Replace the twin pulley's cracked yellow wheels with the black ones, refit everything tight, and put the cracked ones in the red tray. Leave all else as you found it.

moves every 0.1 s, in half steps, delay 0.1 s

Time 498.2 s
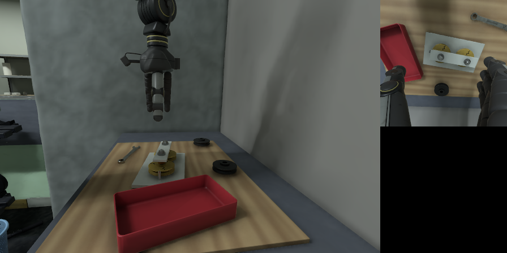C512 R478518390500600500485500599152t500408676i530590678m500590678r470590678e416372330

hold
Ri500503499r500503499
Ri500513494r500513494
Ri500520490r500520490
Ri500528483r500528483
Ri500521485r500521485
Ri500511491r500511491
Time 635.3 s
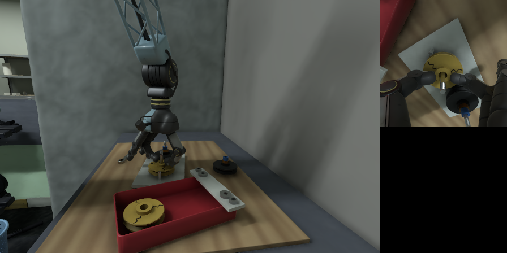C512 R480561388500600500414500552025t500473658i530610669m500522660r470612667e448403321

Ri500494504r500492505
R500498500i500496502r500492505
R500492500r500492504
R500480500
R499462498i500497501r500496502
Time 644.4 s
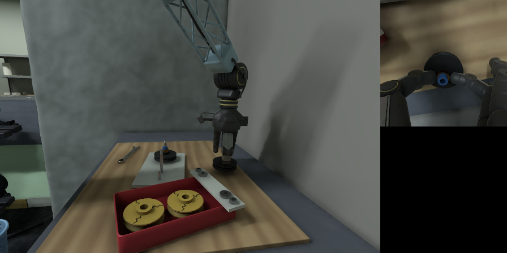C512 R534559398500600500517500599025t500474659i530598675m500523660r470601674e458424339

R457442489500534500500i500496501r500496502e468432488
R444446484500538500500r500494503
R437454478501540502500
R433462478501538502500
R430468477499538503500
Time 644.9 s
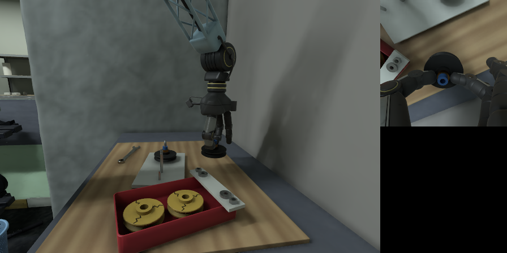C512 R520547394501600500548499588025t500474659i530594676m500523660r470596676e449406337

R428472478499538503500
R428474478500538500500
R426478477500538500500
R428480478499536503500
R435484479499532503500
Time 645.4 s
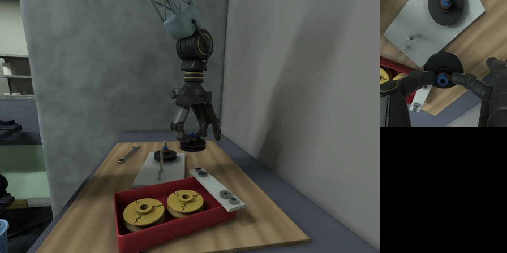C512 R502541389501600500574499568025t500474659i530594676m500523660r470596676e436390338

R450488483499526503500
R461490487500520500500
R478494495500512500500
R492498497
R497502499499500503500
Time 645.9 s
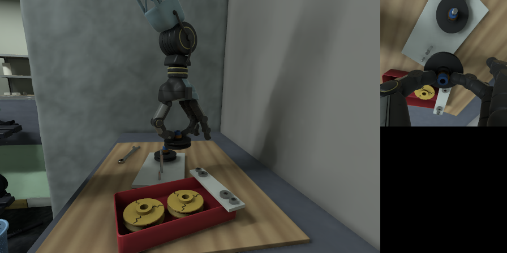C512 R493539387501600500583499555025t500474659i530594676m500523660r470596676e430384339

hold
hold
hold
R493498499
R483500501
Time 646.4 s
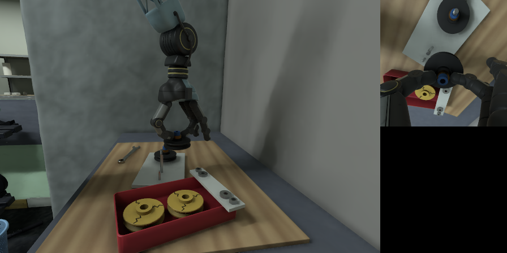C512 R493539387500600500583500556025t500474659i530594676m500523660r470596676e431385339

R470500501
R461500502
R457500502
R457500502
R463504502
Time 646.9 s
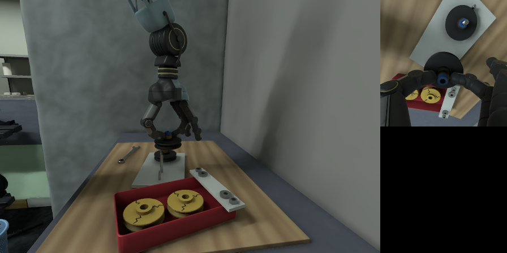C512 R484539387500600500583500556025t500474659i530594676m500523660r470596676e426381340

R477504502
R489504501
R496504500
hold
R500504500
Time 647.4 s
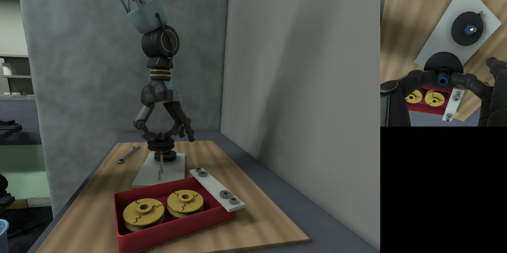C512 R480541388500600500583500556025t500474659i530594676m500523660r470596676e426381341

R500506500
R500508500
R500510500
R500512500
R500512500t500511494m500485493r500499500
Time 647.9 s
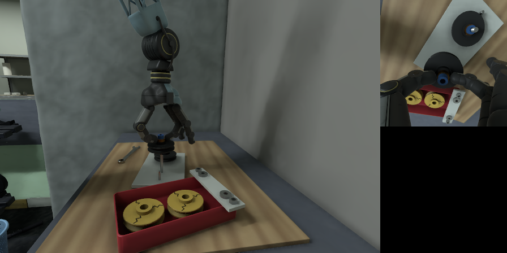C512 R480543388500600500583500556025t500474659i530594676m500523660r470596676e427382342

R500510500
R500508500
R500508500
hold
hold
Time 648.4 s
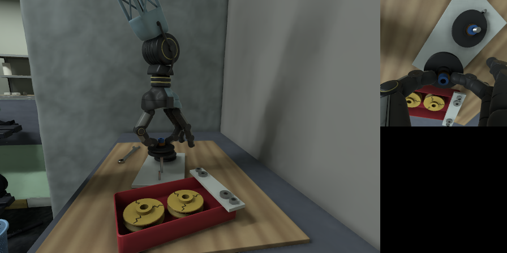C512 R480546388500600500583500556025t500475658i530594676m500523661r470594676e428383343

hold
R500502500
R502506499
R502508499
R500508500
R500510500
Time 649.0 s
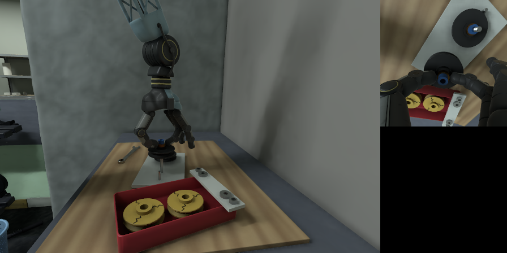C512 R481547388500600500583500556025t500475658i530594676m500523661r470594676e429384343

R500510500
R499508498
R499508498
R500508500
R500508500
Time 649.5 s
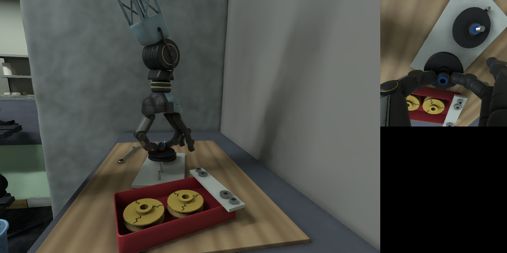C512 R481549388500600500583500556025t500475658i530594676m500523661r470594676e430385344

R500508500
R499508498
R500508500e507506497
R500508500
hold
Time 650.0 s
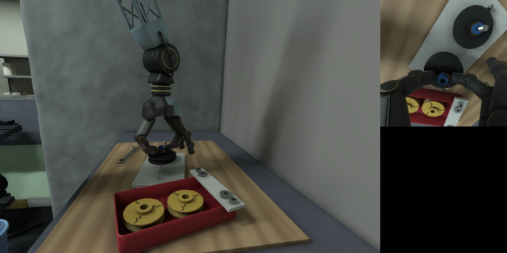C512 R481552388500600500583500556025t500475658i530594676m500523661r470594676e432387344

R500502500
hold
hold
hold
R500508500
R500518500
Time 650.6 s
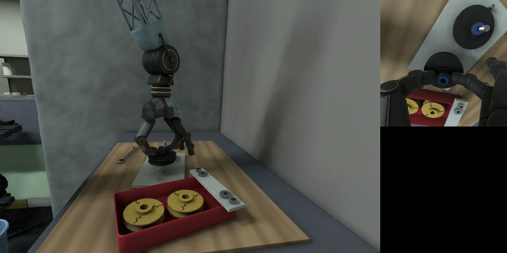C512 R481553388500600500583500556025t500475658i530594676m500523661r470594676e432388344

R500528500
R500530500
R499528498
R500524500t500508496m500488495
R500514500t500503499m500496499
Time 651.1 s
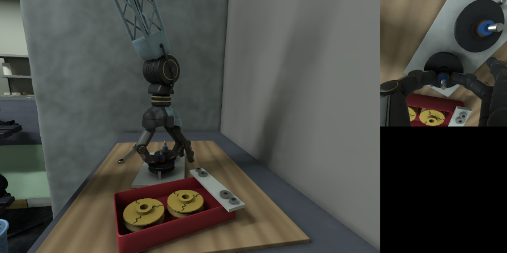C512 R481560388500600500583500556025t500475658i530594676m500523661r470594676e436392347

Rt500499500m500501500
hold
Rt500498500
Rt500497500i500509496m500503500r500509496
Rt500496500i500519490m500504500r500517491
Rm500504499r500517490
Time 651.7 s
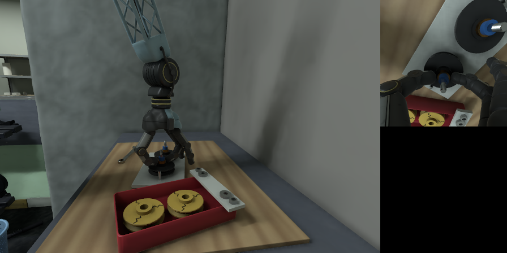C512 R481561388500600500583500556029t500473658i530599674m500525661r470599674e436392347

Ri500516489m500502499r500516489
Ri500513490r500514490
R501494497t500498500i500511492m500502500r500510492
R506482495500502500500t500495500m500504500r500507495
R517472484500504500500t500496500i500503498
